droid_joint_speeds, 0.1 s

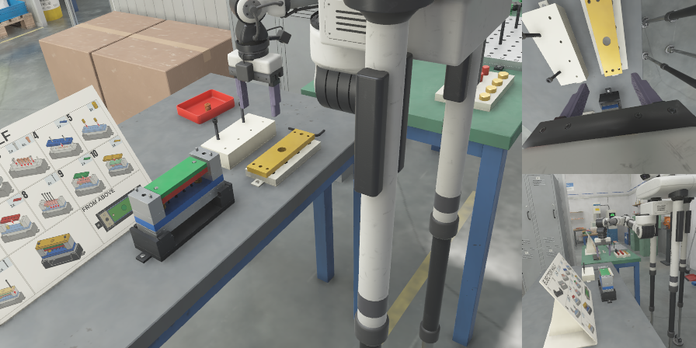R joints 89 99 -79 141 -76 90 -38, 524 -89 175, 0 0 -100, -100 -1 0, 76. Torso joints 669. Base. Camera -157 702 698, 55 -62 -56, -79 -61 -10

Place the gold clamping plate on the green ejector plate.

[0.32, -0.20, -0.40, -0.05, -0.44, -0.08, -0.43, 0.31, 0.000, 0.000, 0.000, 0.00]
